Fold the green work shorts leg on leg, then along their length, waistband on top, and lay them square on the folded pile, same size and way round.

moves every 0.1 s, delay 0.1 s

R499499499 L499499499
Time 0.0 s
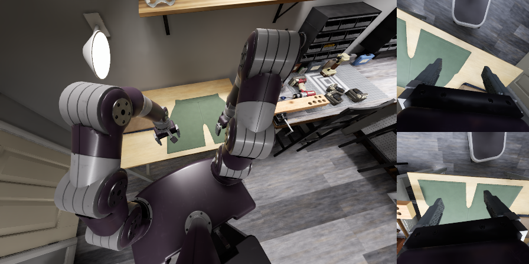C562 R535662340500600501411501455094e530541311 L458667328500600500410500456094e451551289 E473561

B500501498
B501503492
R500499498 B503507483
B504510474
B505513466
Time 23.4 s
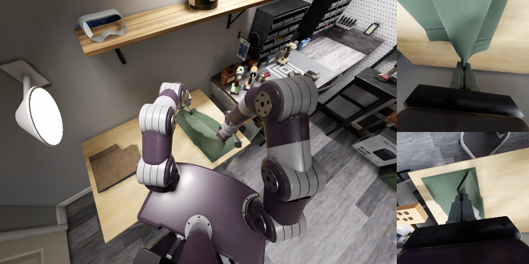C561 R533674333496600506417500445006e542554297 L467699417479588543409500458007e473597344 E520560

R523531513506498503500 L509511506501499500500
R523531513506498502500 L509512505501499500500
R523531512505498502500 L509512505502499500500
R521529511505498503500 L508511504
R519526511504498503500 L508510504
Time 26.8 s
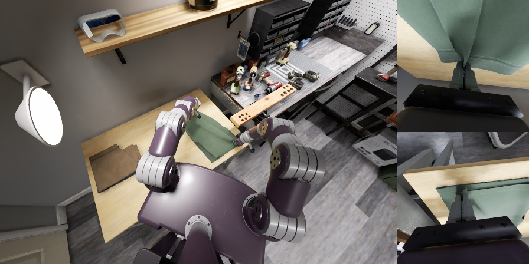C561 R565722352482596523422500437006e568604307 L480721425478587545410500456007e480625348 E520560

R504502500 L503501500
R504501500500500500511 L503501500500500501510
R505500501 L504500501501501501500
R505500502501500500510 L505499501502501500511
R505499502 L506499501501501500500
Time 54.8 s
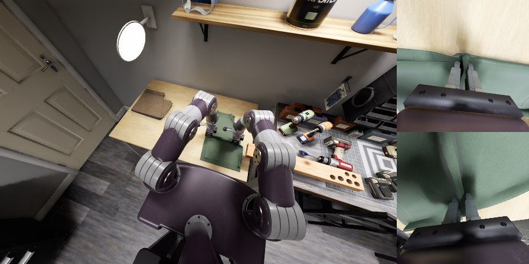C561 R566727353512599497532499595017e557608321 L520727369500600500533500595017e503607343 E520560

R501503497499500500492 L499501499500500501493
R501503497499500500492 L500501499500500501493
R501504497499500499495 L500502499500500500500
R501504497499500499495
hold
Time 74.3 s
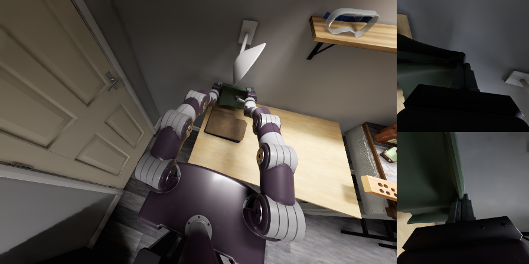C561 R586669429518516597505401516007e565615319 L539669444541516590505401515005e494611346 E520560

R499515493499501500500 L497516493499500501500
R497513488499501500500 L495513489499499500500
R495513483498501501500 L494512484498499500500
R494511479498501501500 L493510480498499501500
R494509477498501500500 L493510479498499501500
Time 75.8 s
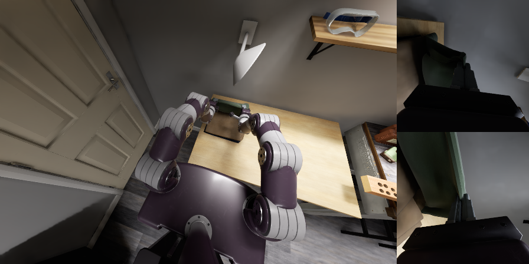C561 R578686406520525595508403524007e562610317 L532686421538525589508403524005e496608342 E520560

R496504485499501500500 L495503486499498500500
R497502486499501500500 L495502486
R497502487 L495502487499499501500
R496501488499500500500 L496502488
R497501488 L496502489499499501500
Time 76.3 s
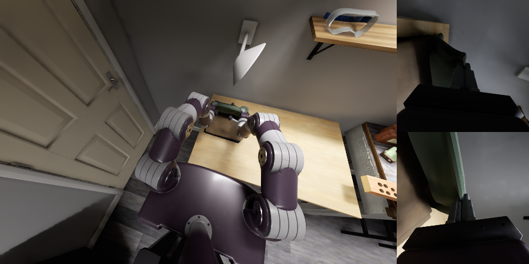C561 R576688399522527594508404526007e560608317 L529687414537527589508404526005e497607341 E520560

R497500490499501500500 L496502490
R498500494 L497500494499500500500
hold
hold
hold
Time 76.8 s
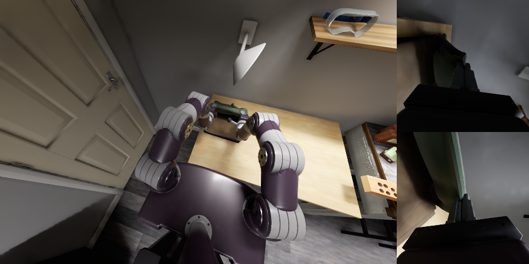C561 R575688396522529593508404527007e559607316 L528688411537528589509404527005e497606340 E520560

hold
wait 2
R499500494 L498502495
R498503490499501500500 L497504491499499501500
R497504487 L496505488
R497504486499501500500 L495505486499499500500
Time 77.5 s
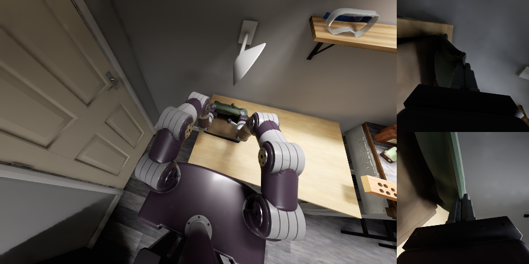C561 R574689394523529593509404528007e558607316 L528689409536529589509404528005e497606340 E520560

R496506486498501501500 L495507485499498500500
R496508485 L494508485499498501500
R495508484499501500500 L494509484498499501500
R495509483498502500500 L495510484498499501500
R495510483498502500500 L494511484498499501500
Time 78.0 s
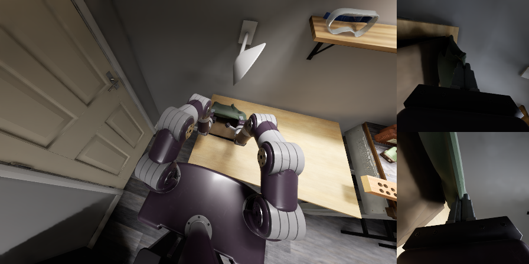C561 R572693387524532592510405530006e556608315 L525693402534532588509405530005e498607338 E520560

R495512483498501500500 L494512483498499502500
R495513483498501500500 L494513483498499502500
R496513483498501501500 L495514483498499501500
R496513483497501501500 L495514484498499501500
R495513484497501500500 L495514485498499501500
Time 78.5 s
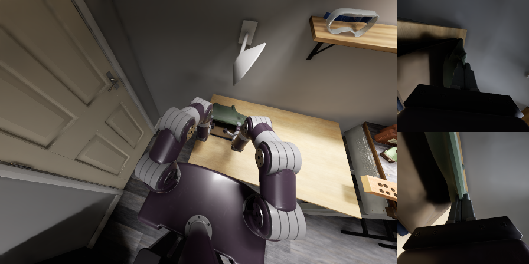C561 R569700378525536590511407534006e554611315 L523700393533536587511407534005e500611336 E520560

R495513485498501500500 L495513485497499501500
R496513485498501500500 L495513485497499501500
R496512486497501500500 L495512487498499501500
R496512487497501501500 L496512488498499501500
R497511488498501501500 L496511488498499502500
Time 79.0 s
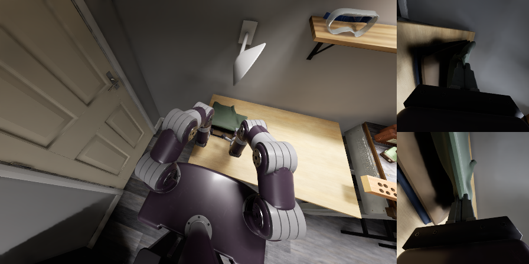C561 R567708371527540587512409539006e551615314 L520708386531540586512408538005e501615334 E520560

R497510489498501500500 L496510489498499502500
R497509489498501500500 L496509490498499501495
R498508490498500500500 L497509491
R498507492498500500500 L497507492499499501500
R499506493 L498506493499499501500
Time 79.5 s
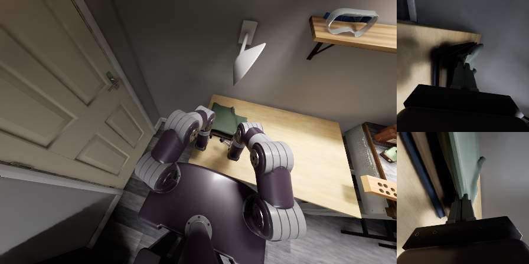C561 R565714366527544586513410542006e549619313 L519714381529544585514410542004e503619333 E520560

R499503495499501501500
hold
R500499499 L499499499
hold
L499500499
R500501497 L498502497
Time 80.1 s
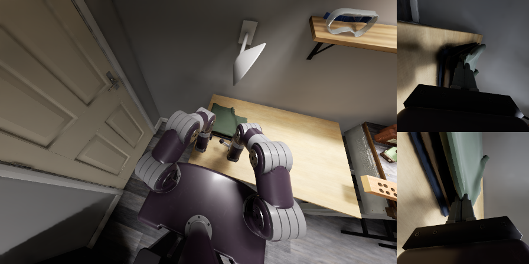C561 R565716364528546585514411543006e548620313 L518716380528545585514410542004e503621332 E520560

R499504495 L498504496
R498505494 L498505495
R498504494 L497505495
R499503495 L497504495
R499502496 L498505496
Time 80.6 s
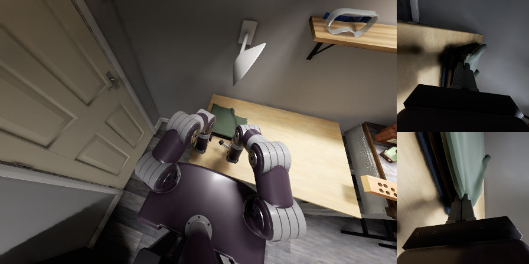C561 R564718363528546585514411543006e548622313 L518717378529544585514410542004e503623332 E520560

R500501497 L498504498
hold
hold
hold
R500498500500500500510 L499498501499499501512
R501496501500500500520 L499496502499499501522
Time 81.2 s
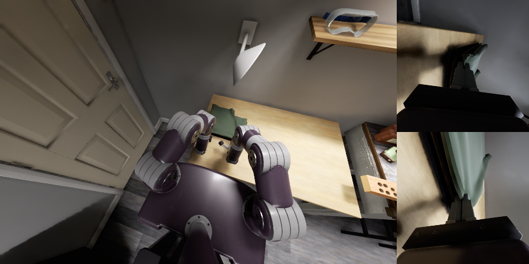C561 R564718362527545585514411543006e548623313 L517719377528544585514410542004e503624331 E520560

R501496501 L500496502
R501497502499500500508 L500499502499500500510
R501495503 L500498502499500500500
R501496503 L500499502
R500496501 L500499501
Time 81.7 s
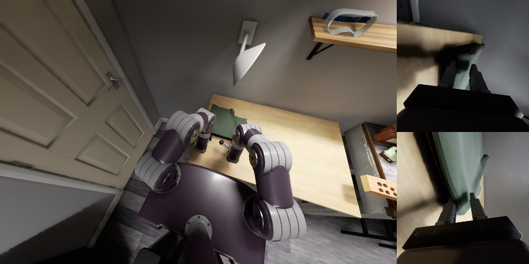C561 R564716363527546585514411544034e548621314 L518716379528545585514411542034e503621332 E520560

R498498497 L499499499
R497498494 L498500495
R497498491 L497500491
R496499488 L496500487
R496499486 L496498486
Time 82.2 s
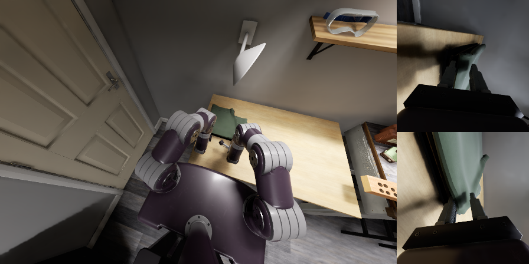C561 R564716361527546585514411544034e547620312 L517716376528545585514411543035e504621331 E520560

R496498485 L496498485
R495498484500500499500 L496498485
R495497485 L495497484
R495494485 L495494484
R496489486 L496490486
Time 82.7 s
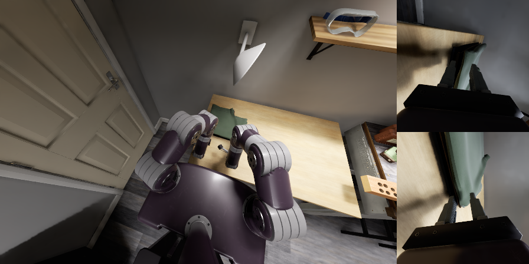C561 R561715353528546585514411544034e544620311 L514715369528545585514411543035e505621328 E520560

R497485488 L497485488
R497480490 L497480490
R497476493 L498476492
R498475495 L498475495
R499477497 L499477497
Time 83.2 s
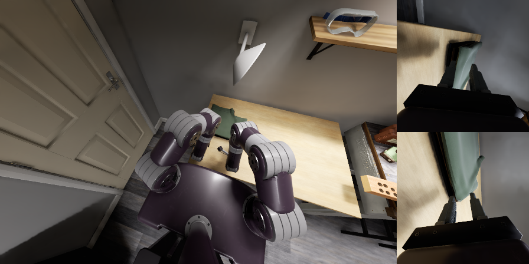C561 R559706347527546585514411544034e541611310 L512706363528545585514411543035e507613325 E520560

R500481498 L500481499
R501486499 L500486500
hold
R500498500
L500499499
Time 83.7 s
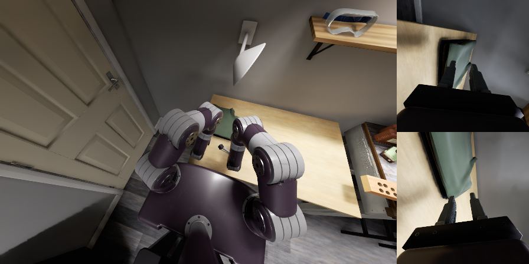C561 R559698347527546585514411544034e541603309 L512698362528545585514411543035e507604325 E520560

hold
hold
hold
R499499499
hold
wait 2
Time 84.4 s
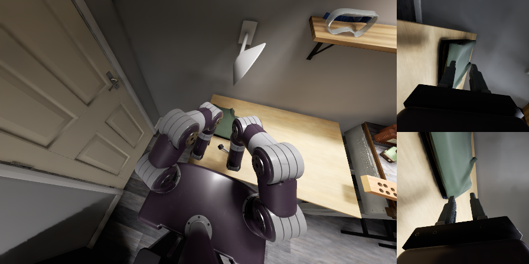C561 R559698347528546585514411544034e540603309 L512698362528545585514411543035e507605325 E520560

R499500505500499501500 L495494499499500500503
R498500511500498502497 L491490500499500500509
R498500516500497502500 L489487500499501500500
R498500518499496502500 L487485500498501500506
R497501519499495503500 L485483500498500501500
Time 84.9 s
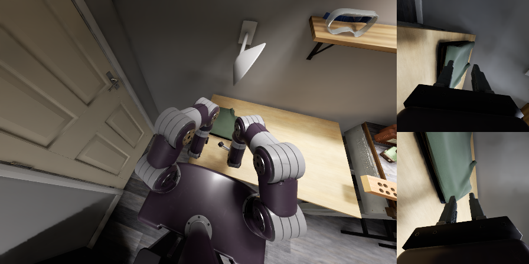C561 R558698353524546585514411544031e543603310 L508694362528547584515412545050e504601327 E520560

R497501521500494504495 L484483501498500501507
R497501522499494504500 L483482501497501500500
R497501523499494503500 L481481502497501500507
R497501525499494503500 L480480502498500500500
R497501526499494504495 L480480503498500501507
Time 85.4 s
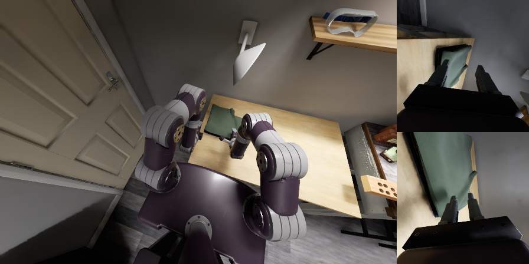C561 R557699365512548587515413547026e549602312 L499684364529552581516414549064e491588332 E520560

R498502525499495504500 L480480503497499502500
R498502525498496504500 L480480503498498503506
R498502526 L480480504498496503500
R498502526497499502497 L480480504498495503505
R497503524 L480481504498496504500
